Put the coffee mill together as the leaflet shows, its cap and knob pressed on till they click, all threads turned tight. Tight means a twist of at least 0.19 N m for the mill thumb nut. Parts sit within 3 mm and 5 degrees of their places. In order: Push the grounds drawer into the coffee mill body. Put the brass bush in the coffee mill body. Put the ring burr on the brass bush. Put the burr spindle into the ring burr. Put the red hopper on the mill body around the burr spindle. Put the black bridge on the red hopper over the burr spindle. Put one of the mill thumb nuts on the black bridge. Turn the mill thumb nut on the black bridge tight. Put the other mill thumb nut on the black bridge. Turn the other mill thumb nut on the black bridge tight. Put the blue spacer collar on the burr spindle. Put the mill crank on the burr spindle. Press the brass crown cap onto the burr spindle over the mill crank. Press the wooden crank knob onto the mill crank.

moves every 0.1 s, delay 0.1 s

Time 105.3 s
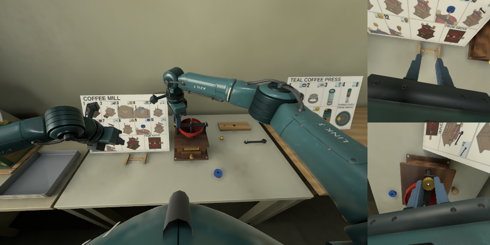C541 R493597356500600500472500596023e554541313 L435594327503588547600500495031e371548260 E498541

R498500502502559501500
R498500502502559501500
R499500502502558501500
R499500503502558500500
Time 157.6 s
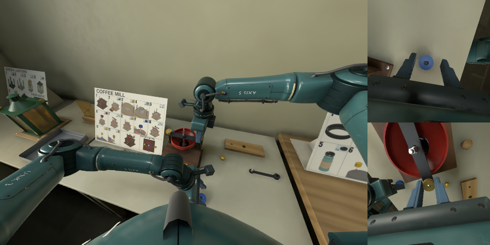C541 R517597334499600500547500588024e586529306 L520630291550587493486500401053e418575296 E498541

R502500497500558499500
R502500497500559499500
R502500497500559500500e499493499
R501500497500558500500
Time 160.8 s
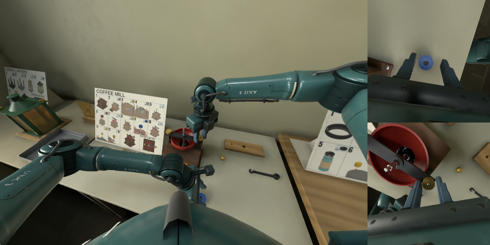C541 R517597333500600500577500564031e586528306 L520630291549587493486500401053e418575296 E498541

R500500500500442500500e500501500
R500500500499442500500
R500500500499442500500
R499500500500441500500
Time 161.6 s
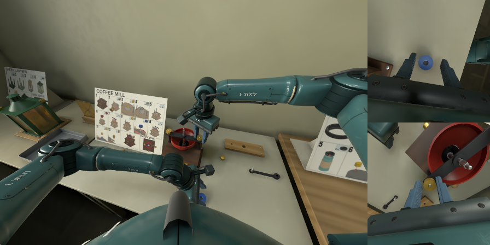C541 R517597333500600500422500562031e587532307 L520630291550587493486500401053e418575297 E498541

R500500500500442500500
R500501500499442500500
R500500500499442499500
R500500500500442499500e500500500
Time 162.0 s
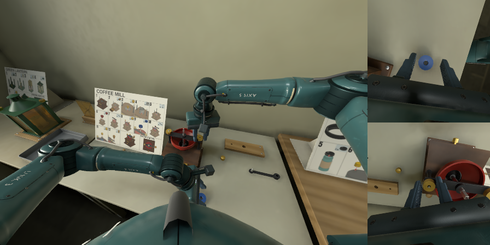C541 R517597333500600500402500478031e587533307 L520630291549587493486500401053e418575296 E498541

R500500500500445500483
R500500500499466500500
R499500500500489500500
R499500500500498500500
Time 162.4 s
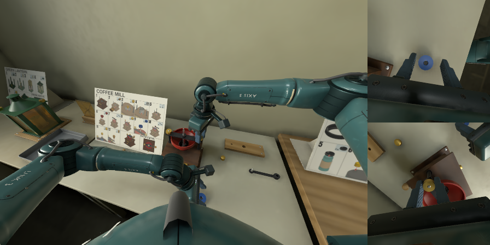C541 R518597333500600500443500418024e587534307 L520630291549587493486500401053e418575296 E498541

R499500499500504500500
R499500499500526500500
R499500500500547501500
R499500500501557501500e499496500
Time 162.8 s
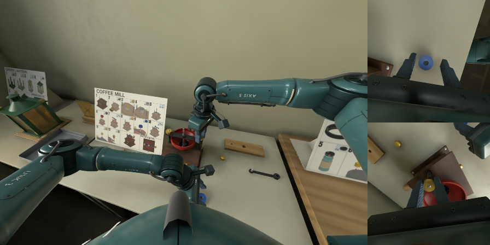C541 R518597333500600500431500428024e587534307 L520630291549587493486500401053e418575296 E498541

R499500500501559500500
R500500500501558500500
R500500500501559500500
R501500500501559500500e501495499
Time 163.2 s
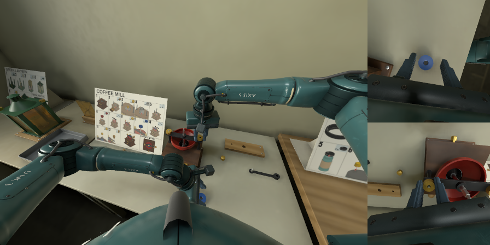C541 R517597333500600500400500508024e587533307 L520630291550587493486500401053e418575296 E498541

R501500500501559500500
R502500500501559500500
R502500500501559500500e501495499
R502500499501560500500
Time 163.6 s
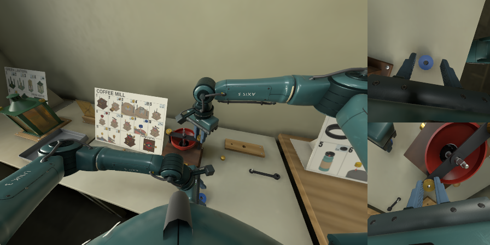C541 R517597333500600500453500588024e586531306 L520630291550587493486500401053e418575296 E498541

R503500499501560500500
R502500498500559500500
R501500498500559500500e500494499
R500500498500559500500
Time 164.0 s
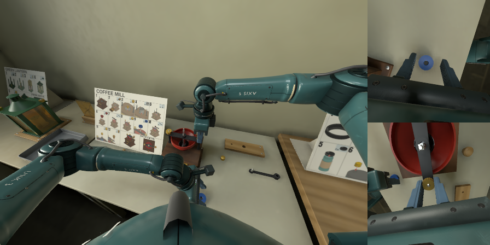C541 R517597334500600500529500596023e586530306 L520630291549587493486500401053e418575296 E498541

R500500499500560500500
R500500499501560500500
R500500499501560500500e499493499
R500500500501560500500
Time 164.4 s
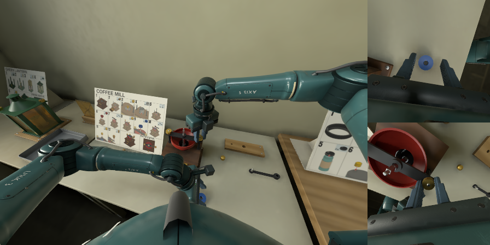C541 R517597333500600500596500526024e586527306 L520630291550587493486500401053e418575296 E498541

R501500501501556500500
R501500500500535500500
R501500500500513500500
hold
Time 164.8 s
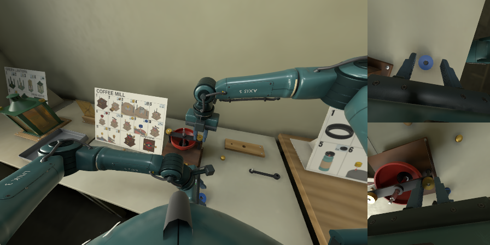C541 R517597333500600500593500464024e585526306 L520630291550587493486500401053e418575297 E498541

hold
R502500501500500500512 L499507501
L499513502
L499516502
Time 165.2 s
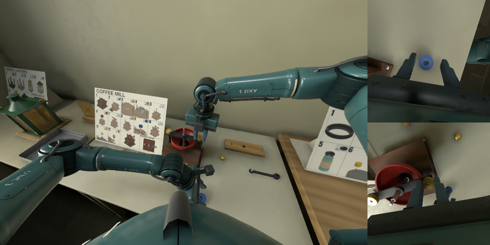C541 R517597333499600500593501463024e585526306 L520631291550587493486500401053e418575296 E498541

R502498500500498499500 L500515501
R502490501500486499500 L500514500
R500479501500471500500 L500510500
R494466502500465500500 L500505499
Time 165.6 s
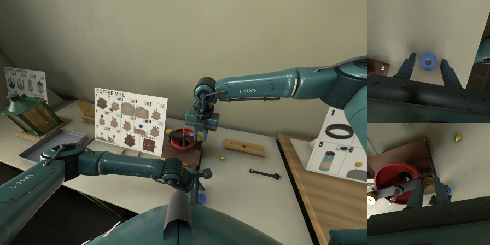C541 R517595333500600500597500477031e586524305 L519638292549587493486500401053e418578294 E498541

R487465503500465499500
R478464507500465499500
R471463509499465500500e470485505
R463474510499465500500
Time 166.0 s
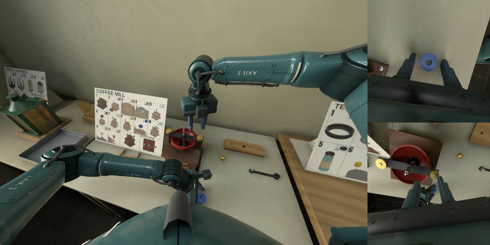C541 R512580335500600500597500524036e581521306 L519639292550586493486500401053e418578294 E498541

R458490512500465500500
R461513512500465500500
R466530510500465500500
R473536508500465500500
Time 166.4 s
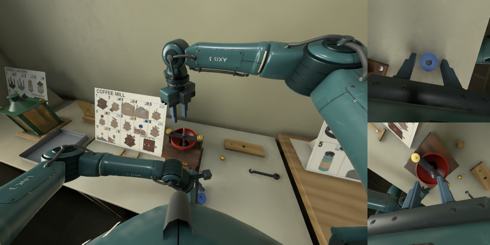C541 R493578340500600499566500575036e560523311 L519639292550586493486500401052e418579294 E498541

R479533506500465500500
R488528504500466500500
R494523502500465501500
R498520501500465501500
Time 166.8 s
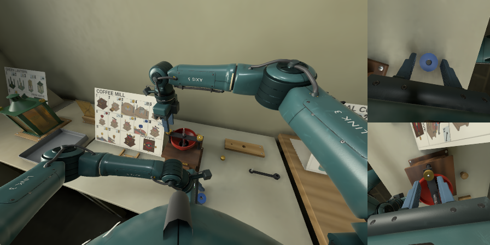C541 R485590342501600499525500597036e553530312 L519639292550586493486500401052e418579294 E498541

R500517500500468500500
R500510500500480500500
R500503500500493500478
hold
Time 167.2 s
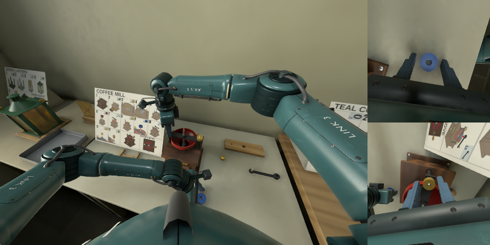C541 R485597343500600500481500598036e553535312 L519639292550586493486500401052e418579294 E498541

hold
hold
hold
hold
